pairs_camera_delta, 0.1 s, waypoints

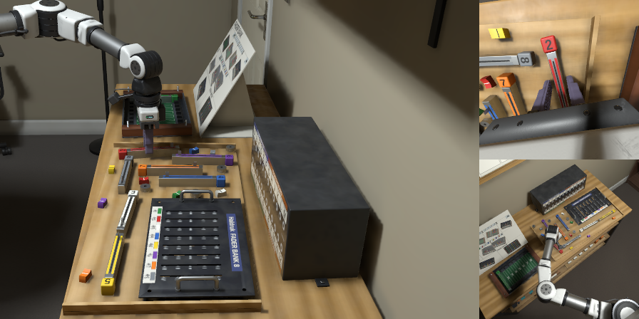R -244 -36 1441, -5 89 44, -25 -44 86, 30. Base. Camera 1462, 5 -89 -45

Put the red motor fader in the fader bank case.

position x=-1 y=+11 z=+5 rotation rx=+0.0 ry=-0.4 rz=-0.3
